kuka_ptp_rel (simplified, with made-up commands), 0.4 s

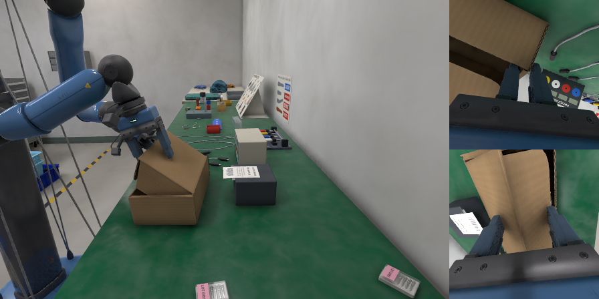R joints -28 16 102 -1 -100 -79, 526 16 143, 29 12 -95, -92 -26 -31, 68. L joints -22 -21 117 -29 -52 56, 461 151 84, 78 8 -62, -29 92 -25, 20. Torso joints 713. Base. Camera 911 -494 381, -33 88 -34, 94 35 -1

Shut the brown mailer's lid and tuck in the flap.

R: PTP_REL {A1 -1.19, A2 1.50, A3 -1.32, A4 -1.00, A5 -0.41, A6 0.10}
R: GRIP(60.4)
L: PTP_REL {A1 2.04, A2 -0.15, A3 0.47, A4 1.79, A5 0.72, A6 -2.42}
L: GRIP(20.2)
SET_base({forward -0.1, left -0.7, turn_left -0.16})
